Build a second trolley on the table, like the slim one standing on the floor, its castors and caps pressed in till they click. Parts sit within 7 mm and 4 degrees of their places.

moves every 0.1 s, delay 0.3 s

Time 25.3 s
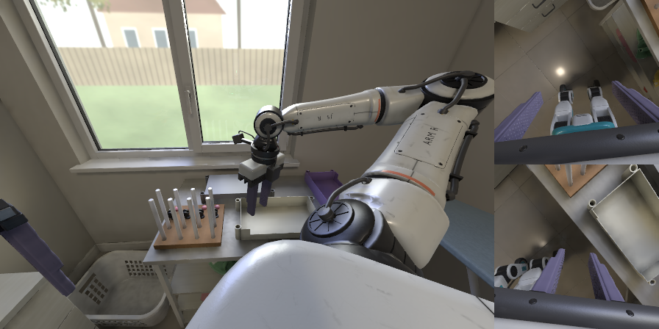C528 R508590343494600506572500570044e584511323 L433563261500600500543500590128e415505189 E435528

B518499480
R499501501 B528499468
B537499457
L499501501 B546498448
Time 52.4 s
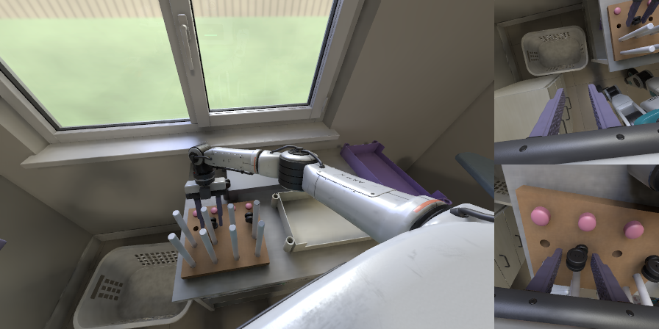C544 R469645318506590456599500514054e530568314 L404563269499600508600500509044e372521200 E475544

hold
hold
R500500501500500500466
hold
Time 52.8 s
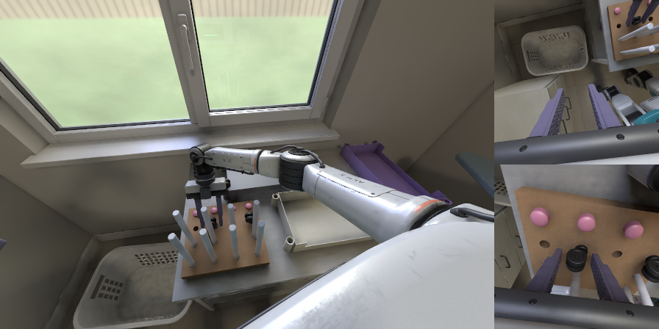C544 R469646318506590456599500514054e530568314 L404563269499600508600500509044e372521200 E475544

hold
hold
hold
hold
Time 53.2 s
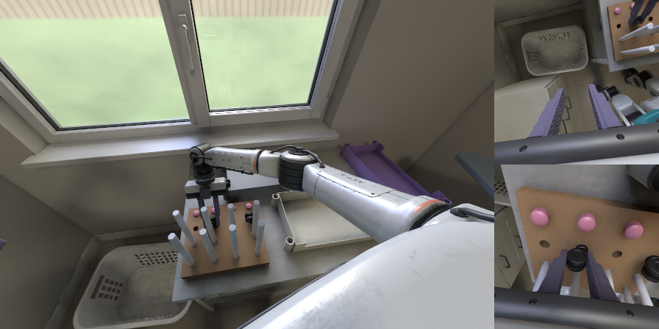C544 R469646318506590456599500514034e530568314 L404563269499600508600500509044e372521200 E475544

hold
R500485500
R501472501500502499500
R510474509503509496500
R519482518506517493500
R529488527509526490500
R535491532510532489500
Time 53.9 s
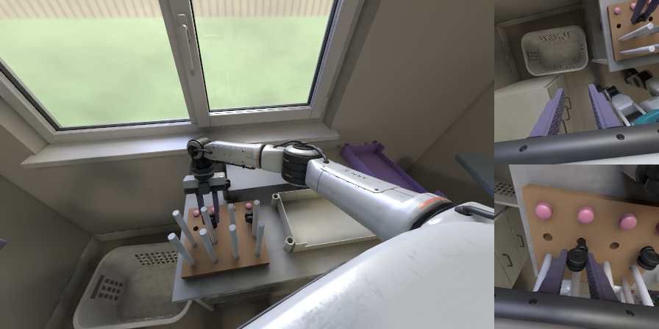C544 R469638319506590457599499511034e532566316 L404563269499600508600500509044e372521201 E475544

R537493534511535490500
R538494536511535490500
R539493536510535491500
R539491536510534493500
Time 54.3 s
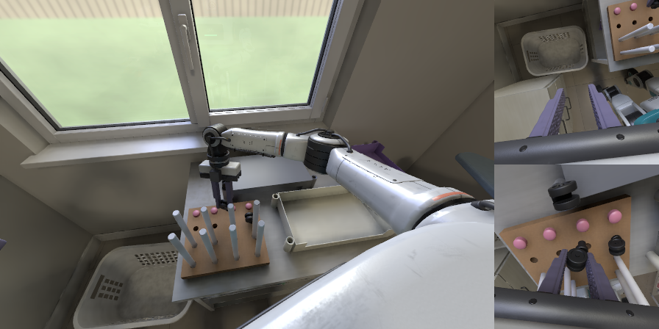C544 R482633331504595469594486469034e546562321 L404563269499600508600500509044e372521200 E475544

R539490535510533495500
R539490535510532496500
R539491535510531497500
R538491536509531498500
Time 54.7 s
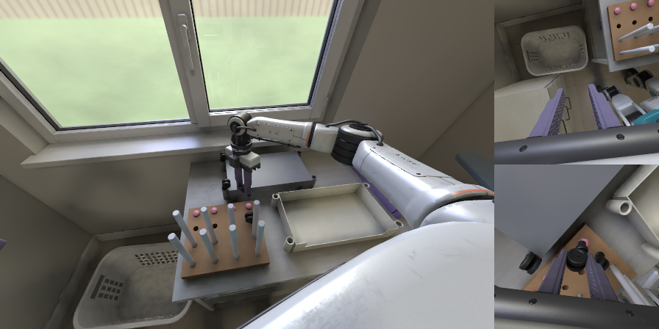C544 R500629347502598483563485424034e562558323 L404563269499600508600500509044e372521200 E475544

R538493537509530500500
R539496537509530501500
R539499537509530502500
R538501537509530502500
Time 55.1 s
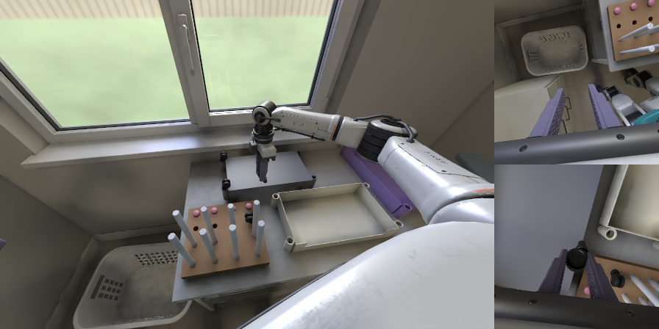C544 R515626361501600495525495403034e576554322 L404563269499600508600500509044e372521200 E475544

R538502537509530503500
R538502538509530505500
R538501539509531507500
R538499538510532508500
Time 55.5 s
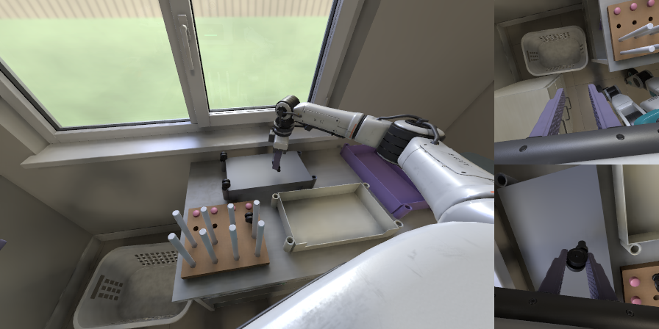C544 R534625379499600510474509404034e586553319 L404563269499600508600500509044e372521200 E475544

R538498538510533509500
R537497538510533511500
R537497537509533513500
R536498535509531513500
